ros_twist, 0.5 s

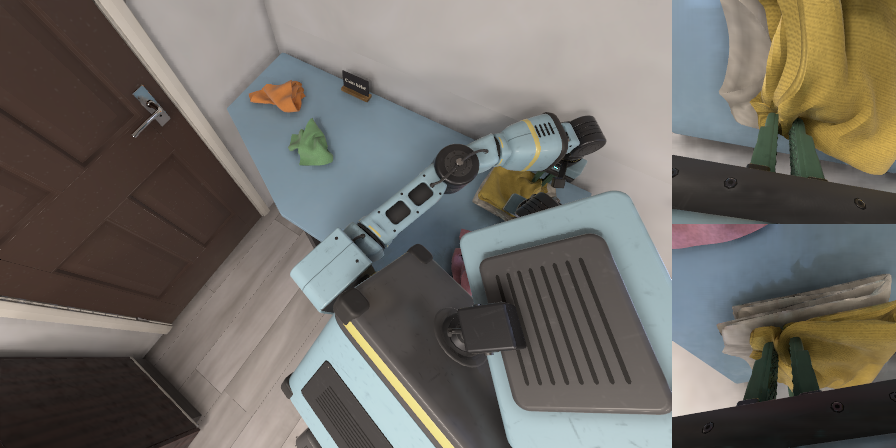R 575 79 887, 47 13 -87, -24 97 2, 14. L 693 109 886, 4 1 -100, -24 97 0, 13. Base. Camera 2 72 1746, 17 36 -92, 76 -64 -10

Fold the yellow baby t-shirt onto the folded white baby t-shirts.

right_twist: {linear: {x: 0.003, y: -0.012, z: 0.000}, angular: {x: 0.00, y: 0.00, z: 0.00}}
right_gripper: {position: 0.029}
left_twist: {linear: {x: 0.004, y: -0.013, z: 0.001}, angular: {x: -0.01, y: 0.01, z: 0.00}}
left_gripper: {position: 0.046}
cmd_vel: {linear: {x: 0.000, y: 0.000}, angular: {z: 0.000}}
